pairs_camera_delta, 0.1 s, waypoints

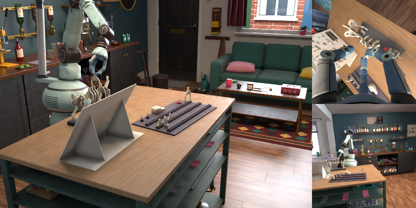R -352 -181 1853, -24 95 -19, 38 27 88, 26, tips 0 -36 146, 13 6 147, -11 6 147. Base. Camera 683, 0 -95 -32

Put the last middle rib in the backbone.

position x=+4 y=+39 z=+13 rotation rx=-0.1 ry=-0.5 rz=+0.2 grip=-15 thumb thumb_x=+0 thumb_y=+0 thumb_z=+0 index index_x=-7 index_y=-1 index_z=-3 middle middle_x=+7 middle_y=-1 middle_z=-3 | base forward=+0 left=+0 turn_left=+0.0
